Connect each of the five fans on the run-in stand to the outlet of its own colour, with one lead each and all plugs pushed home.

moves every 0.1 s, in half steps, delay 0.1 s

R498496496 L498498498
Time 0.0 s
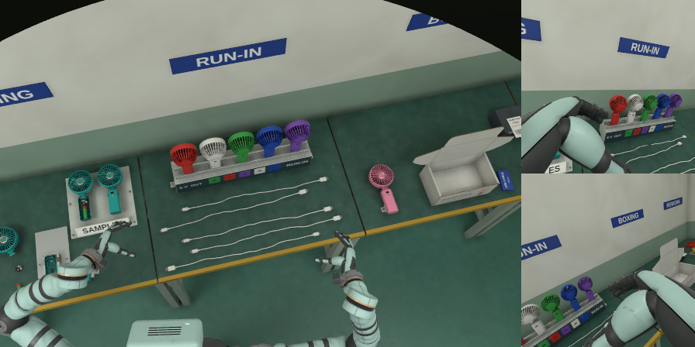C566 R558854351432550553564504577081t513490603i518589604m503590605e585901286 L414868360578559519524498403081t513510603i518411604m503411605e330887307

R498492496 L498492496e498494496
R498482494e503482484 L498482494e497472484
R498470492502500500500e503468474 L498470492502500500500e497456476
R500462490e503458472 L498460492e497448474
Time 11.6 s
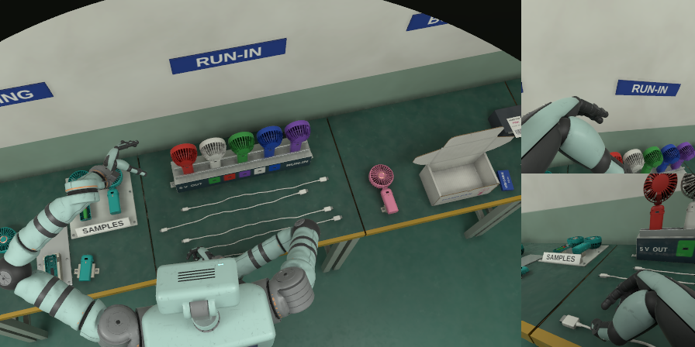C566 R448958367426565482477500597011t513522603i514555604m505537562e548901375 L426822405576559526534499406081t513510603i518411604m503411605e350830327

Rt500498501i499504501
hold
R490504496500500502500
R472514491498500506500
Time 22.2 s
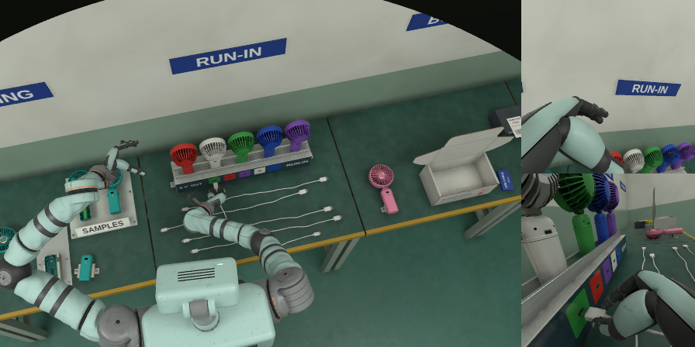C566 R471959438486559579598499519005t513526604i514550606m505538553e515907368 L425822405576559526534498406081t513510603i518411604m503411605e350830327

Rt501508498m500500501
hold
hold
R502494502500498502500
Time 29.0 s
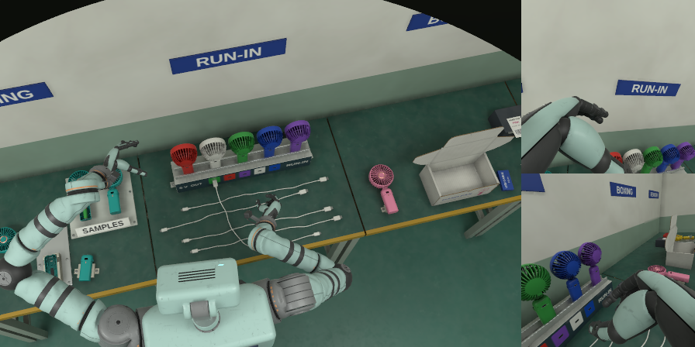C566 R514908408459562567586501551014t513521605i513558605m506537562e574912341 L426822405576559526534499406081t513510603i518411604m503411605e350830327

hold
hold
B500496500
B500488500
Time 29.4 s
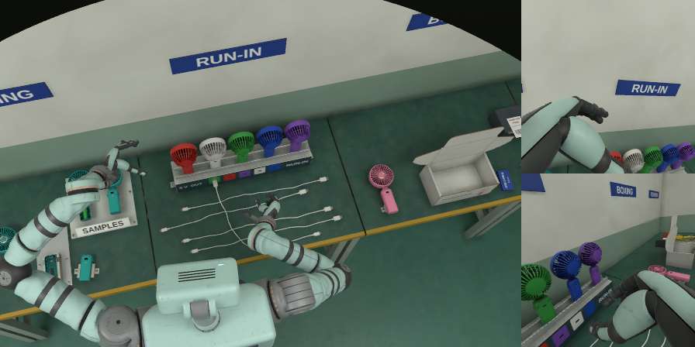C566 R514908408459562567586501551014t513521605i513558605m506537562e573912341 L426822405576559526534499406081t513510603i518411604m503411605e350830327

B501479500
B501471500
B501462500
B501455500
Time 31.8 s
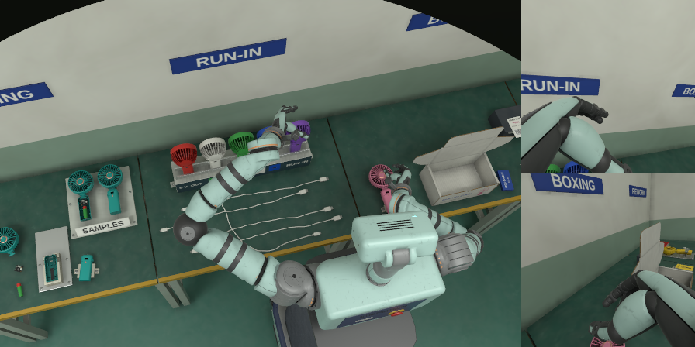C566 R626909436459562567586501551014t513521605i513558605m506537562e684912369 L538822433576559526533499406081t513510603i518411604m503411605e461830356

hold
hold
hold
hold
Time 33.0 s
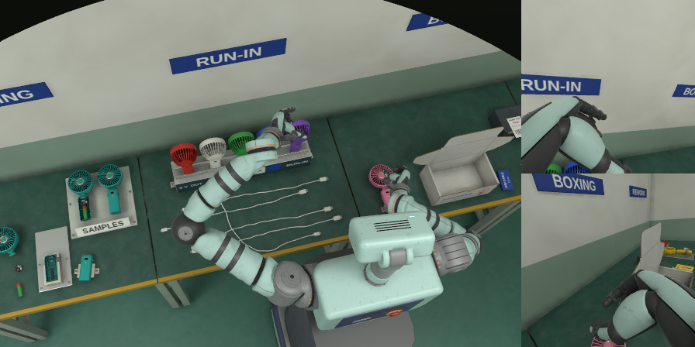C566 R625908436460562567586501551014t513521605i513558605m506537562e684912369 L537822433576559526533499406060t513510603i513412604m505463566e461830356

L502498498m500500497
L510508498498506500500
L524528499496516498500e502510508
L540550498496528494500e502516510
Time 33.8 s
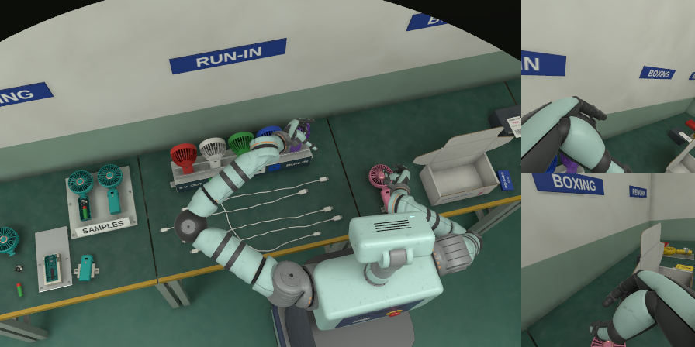C566 R625908436460562567586501551014t513521605i513558605m506537562e684912369 L552840432586552498501494400060t513511603i513412604m505463563e462836360

L562596494509528462500e509564524
L550602500512512460500e511572522
L536612507513494464500e511576516
L522628513511478472500e514580513
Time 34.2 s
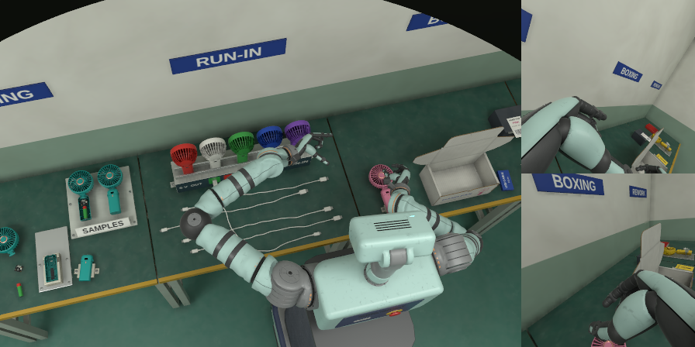C566 R625909436460562567586501551014t513521605i513558605m506537562e684912369 L564862432595528486485504401060t513511603i513412604m505463563e464849365

L507640514507464486500e518576509
L496658506502454502500e518570505
L484670493493450518500e516566499
L477670477487454530500e518564495
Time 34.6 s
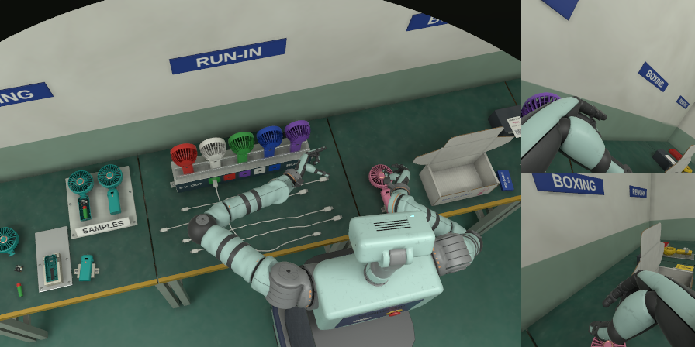C566 R625908436460562567586501551014t513521605i513558605m506537562e684912369 L565895435597521515513507401060t513511603i513412604m505463563e467867367

L473662461483462537500e516554493
L472644451480470539500e516544495
L474620447481478537500e512534494
L480588453483486531500e510526496
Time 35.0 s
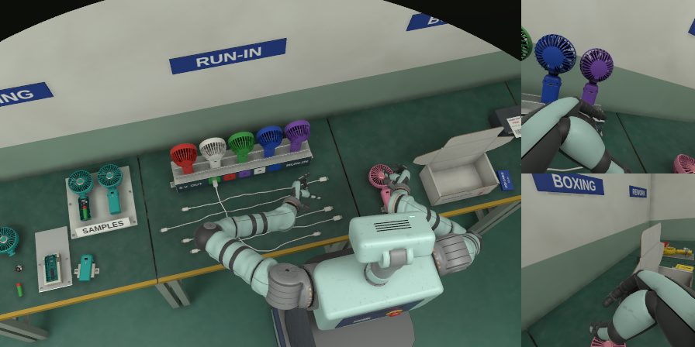C566 R625908436460562567586501551014t513521605i513558605m506537562e684912369 L559931427580549534538502408060t513511603i513412604m505463563e471880365

L487554467487492522500e508514498
L495524482492498512500e504506500
L498504494498500504500e502500502
Le500500502
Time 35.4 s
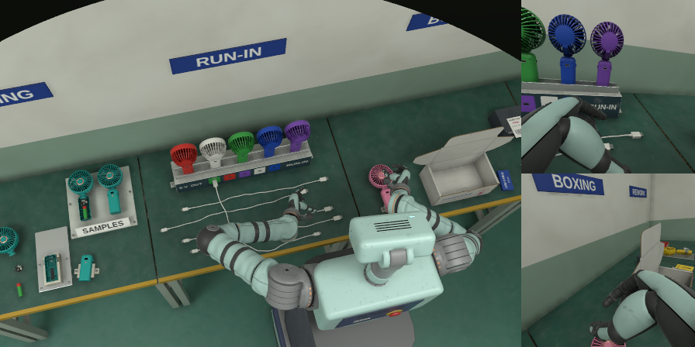C566 R625908436460562567586501551014t513521605i513558605m506537562e684912369 L556942421571562533542500409060t513511603i513412604m505463563e472884364

hold
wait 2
L500496498
L500494496
L500494496
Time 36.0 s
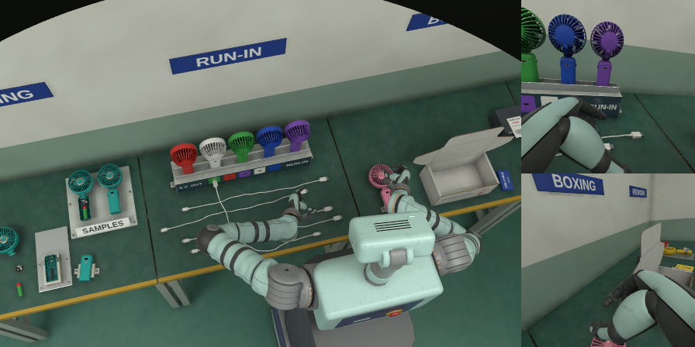C566 R625908436460562567586501551014t513521605i513558605m506537562e684912369 L556942421571562533542500409060t513511603i513412604m505463563e472884364

hold
hold
L501508518500504500500t500495501i500506501
L505522538500508502500t500489501i500511501
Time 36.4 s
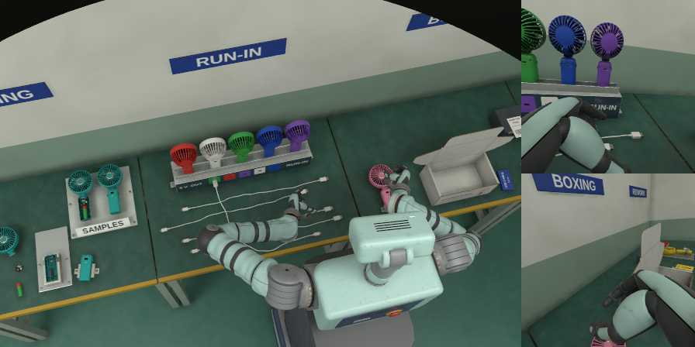C566 R625908436460562567586501551014t513521605i513558605m506537562e684912369 L556942421572562533542500409060t513510603i513413604m505463563e472884364

L508530552500512502500t500488501i500512500
L508534562498512502500t500487500i500508499
L506534564498512502500t500488500i500508499
L506534560500514502500t500488500i500511500
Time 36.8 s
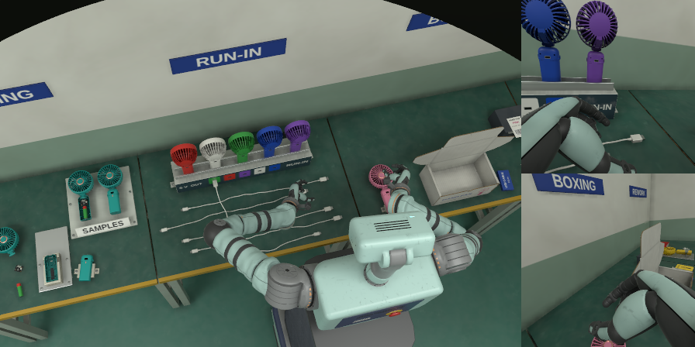C566 R625908436460562567586501551014t513521605i513558605m506537562e684912369 L558950434573563526534500406039t513496605i513427605m505463563e478885369

L506530554500512502500t500488500i500512500
L504526548500510502500t500495500i500506500m500500499
L504522540500508502500t501479495i502520495m500500498
L503518530500506502500t500501500i500502500m500501500
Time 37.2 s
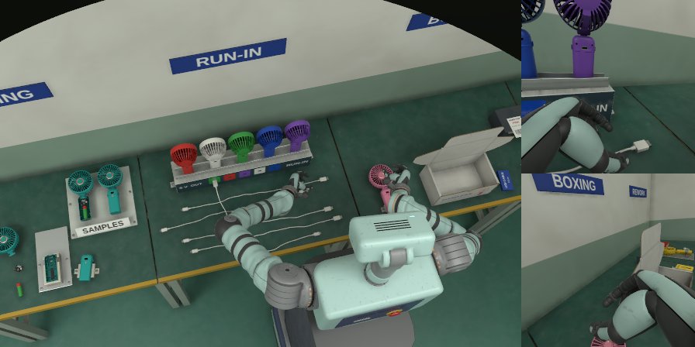C566 R625908436460562567586501551014t513521605i513558605m506537562e684912369 L559956445575563519526500403022t513485605i513438605m505463562e486889374

L501508516t500498500i500503500m500500501
Lt500506502i499492502m500500501
Lt500502501i499496501
L498498498
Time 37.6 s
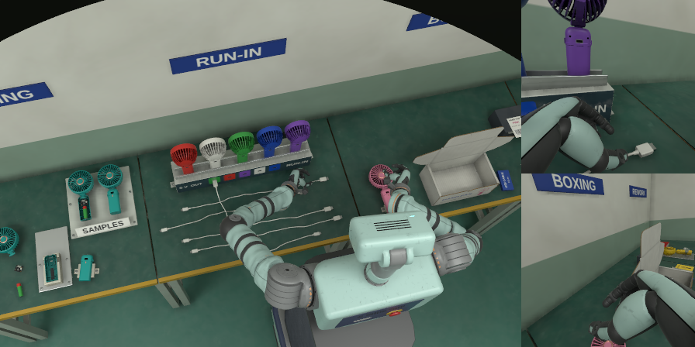C566 R625908436460562567586501551014t513521605i513558605m506537562e684912369 L560959449575564517523500403016t513481604i513442605m505464562e489891375

hold
L502498498
L520508503502500496500
L538518507502500492500
L546522508500500490500
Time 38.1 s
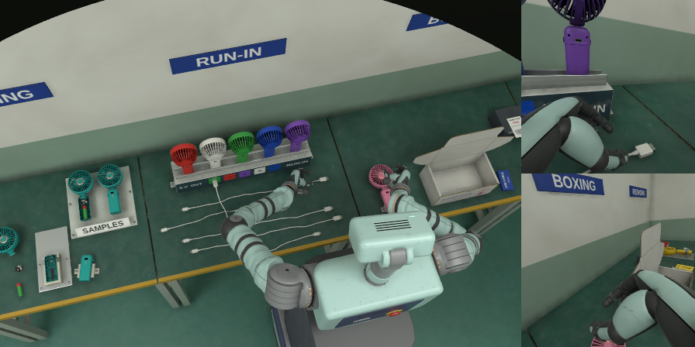C566 R625908436460562567586501551014t513521605i513558605m506537562e684912369 L561960450576563518523500403018t513482605i513440606m505464562e491893374

L544522508500500492500
L534524507502500494500
L524524503502500496500
L514520501
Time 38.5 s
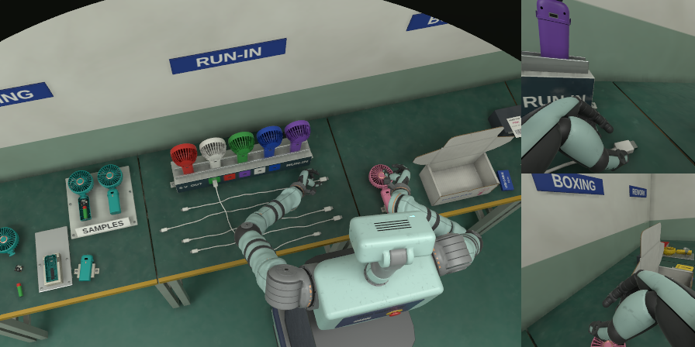C566 R625908436460562567586501551014t513521605i513558605m506537562e684912369 L571966452579558517522499403018t513482605i513440606m505464562e502904371

L506514500
L502508498
hold
hold
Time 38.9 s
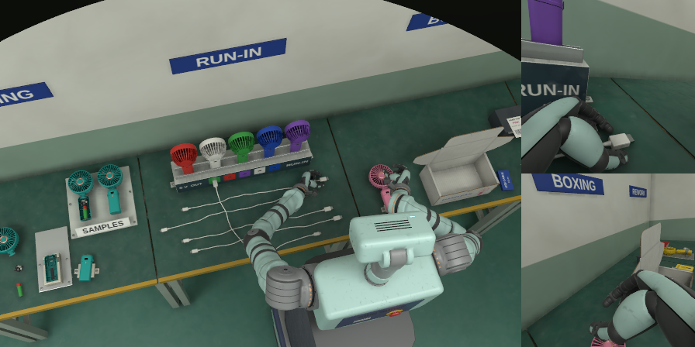C566 R625908436459562567586501551014t513521605i513558605m506537562e684912369 L573969452580558518522499403018t513482605i513440606m505464562e508908369

hold
Lt500493500i500506500
Li500511500
Li500506500
Lt499494499i500509499
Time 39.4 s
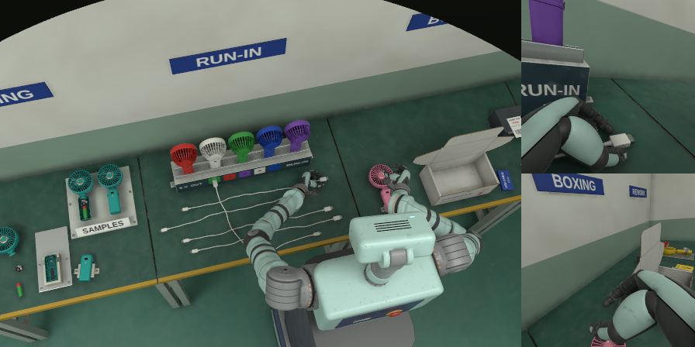C566 R625908436459562567586501551014t513521605i513558605m506537562e684912369 L573969452580558518523499403013t513478605i513441606m505464562e508908369

Lt499495500
Lt500496498i501511497m500500499
Lt501491497i502514496m500500497
Lt501488495i502517494
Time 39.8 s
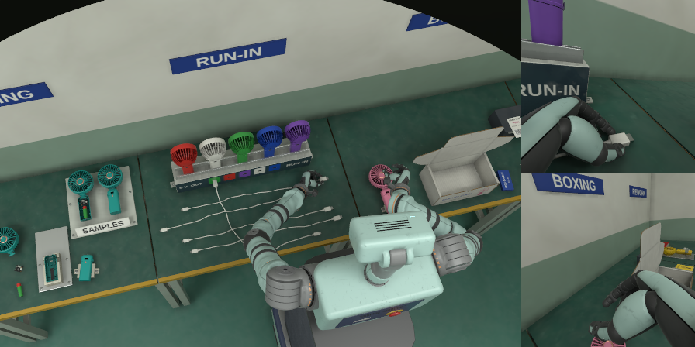C566 R625908436459562567586501551014t513521605i513558605m506537562e684912369 L573969452580558518523499403005t513473605i513446606m505464562e508908369

Li502515495m500500497
Lm500500497
hold
Lm500500497
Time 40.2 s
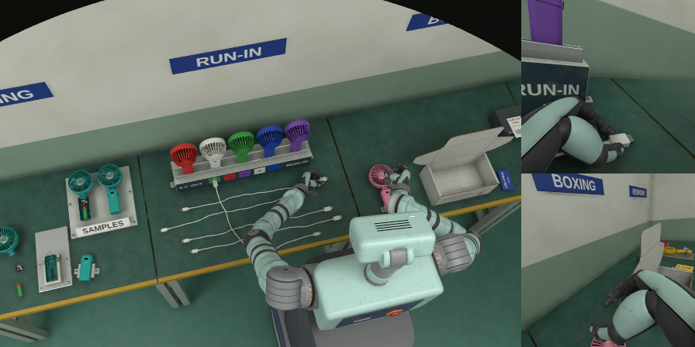C566 R625908436459562567586501551014t513521605i513558605m506537562e684912369 L573970452580558518523499403004t513472604i514448606m505463559e508908369

hold
L500486496
L496470492m500500498
L488460488500490500500t500492498i500510497m500500498
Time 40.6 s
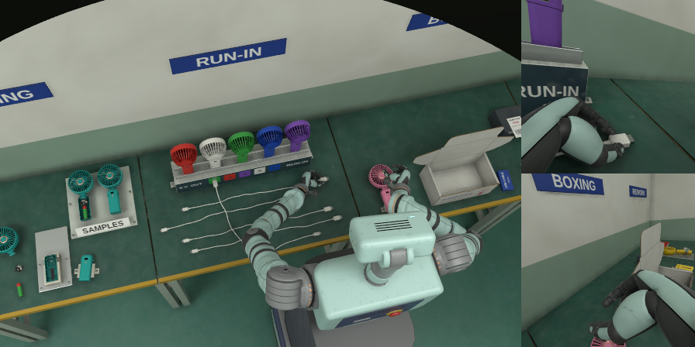C566 R625909436459562567586501551014t513521605i513558605m506537562e684912369 L573968452580558518523499403004t513473604i514448606m505463556e507907369

L481462483500476498500t500495499i500506498
L475468481498466498500t500494499i501507498m500499499e464476503
L475472481500464500500t500492498i501509498
L473476481500464500500t501490497i502510497m500499499
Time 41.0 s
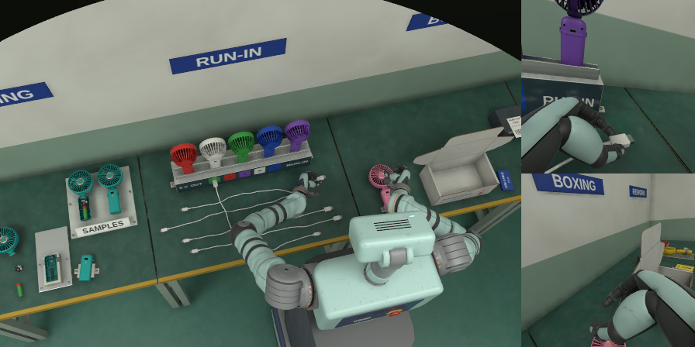C566 R625908436459562567586501551014t513521605i513558605m506537562e684912369 L568960449575557533541498409006t513474604i513448606m505463554e497900373

L471480483500462500500t501489497i502511497
L469484485500462500500t501488496i502512495
L465486485500462500500t502486496i502514495
L461488482500462500500
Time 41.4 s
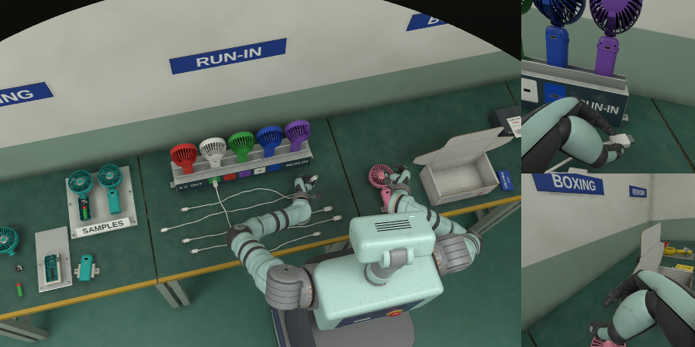C566 R625908436459562567586501551014t513521605i513558605m506537562e684912369 L561957446563557553565498424005t513473604i513449605m505462553e494900370

L457490482500462500500
L457492484500462500500t501487496
L456494486500462500500
L456496486502462500500
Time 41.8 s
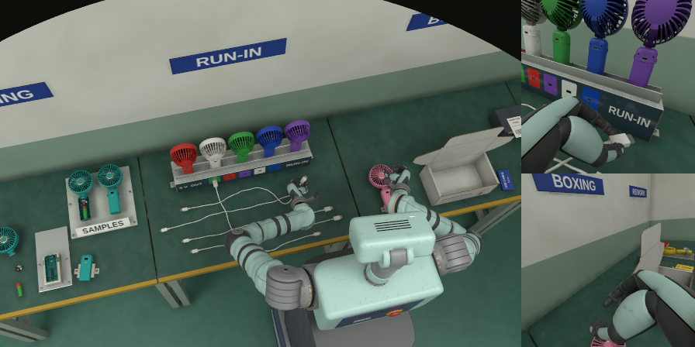C566 R625908436459562567586501551014t513521605i513558605m506537562e684912369 L552955444548558566582498443005t513473604i514449606m505462553e493903367

L458496486502462502500e510506500
L460496486500462502500e512502504
L460496486500462500500e514504505
L460496488500462500500
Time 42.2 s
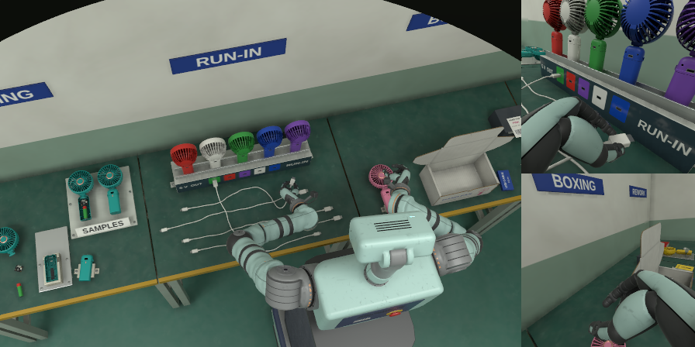C566 R625908436460562567586501551014t513521605i513558605m506537562e684912369 L542955441527558577595498469005t513473604i514449606m505462553e495904366

L460498492500462500500
L466500501500462500500
L476502509500462500500t501491497i501510497
L485504519500462502500t500495498i500506498
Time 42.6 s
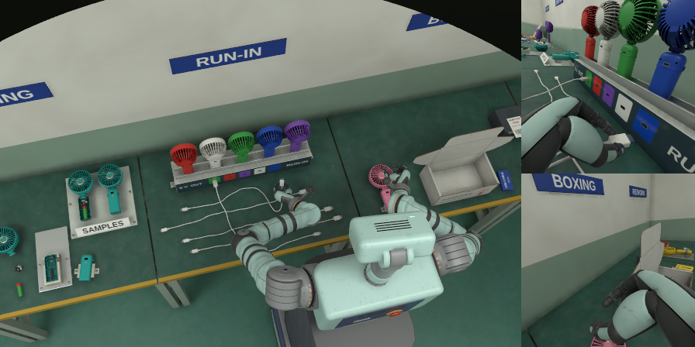C566 R625908436460562567586501551014t513521605i513558605m506537562e684912369 L532956441501558582600498501005t513473604i514449606m505462553e498905367

L491508530500462502500t500494498i500507498m500500501
L493508534500470500500t501492498i501508498
L493504532500484500500t501490497i502510497m500501500
L493500522500494500500t501489497i502511497m500500499
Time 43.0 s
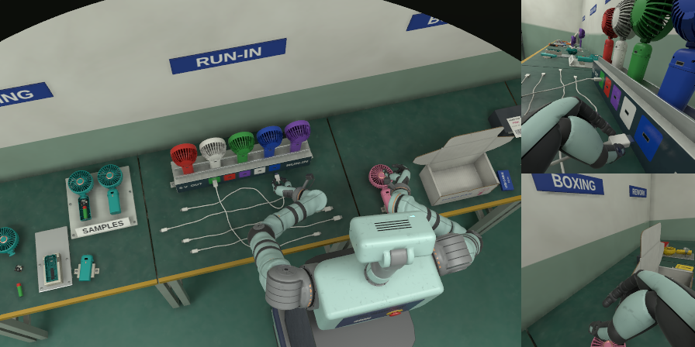C566 R625909436460562567586501551014t513521605i513558605m506537562e684912369 L530957447481558579597498524006t513474604i513448606m506462554e512906372

Lt501488497i502513496
Lt501492498i501508497
Lt500494498i500506498
Lm500500501
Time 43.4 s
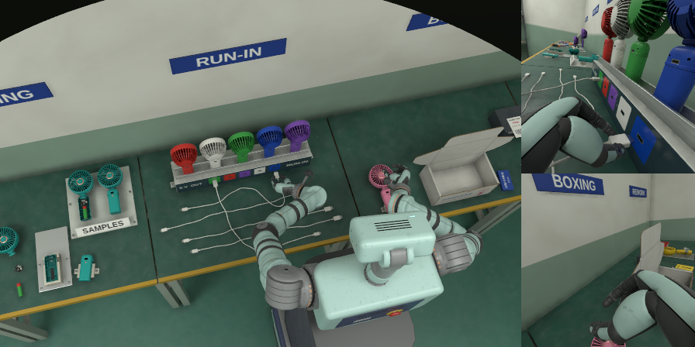C566 R625908436459562567586501551014t513521605i513558605m506537562e684912369 L529958450479558579596499527006t513473604i513449606m506462553e515906373

L500496502
L500492508498502502500m500500502e502490510
L498490510496502502500
L496494508
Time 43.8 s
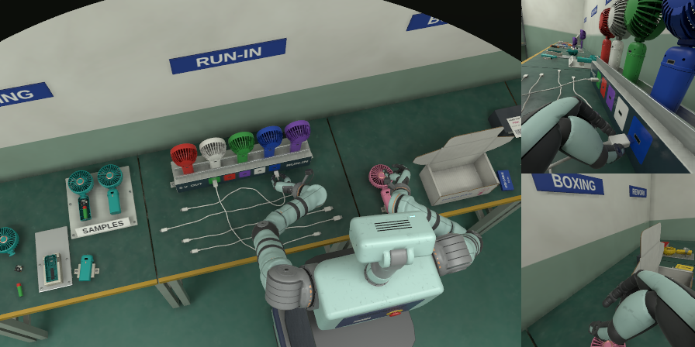C566 R625909436459562567586501551014t513521605i513558605m506537562e684912369 L529957451479558578597500526006t513474604i513448606m506462554e515905374

L498498504
L498502502
L496502502
L496502504
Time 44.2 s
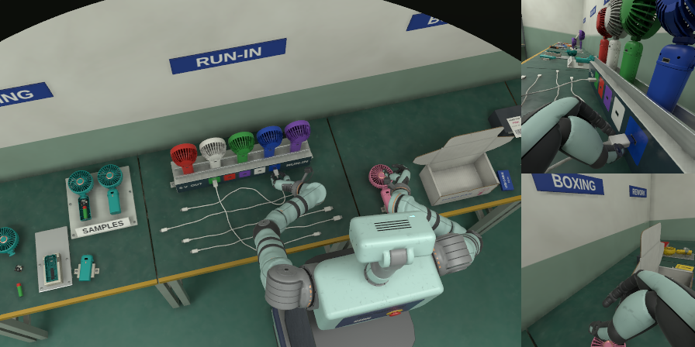C566 R625908436459562567586501551014t513521605i513558605m506537562e684912369 L529958452479559578597500526006t513474604i513448606m506462555e516904375

L498502504
L498500502
L498498502
L498496502t501493499i501508498
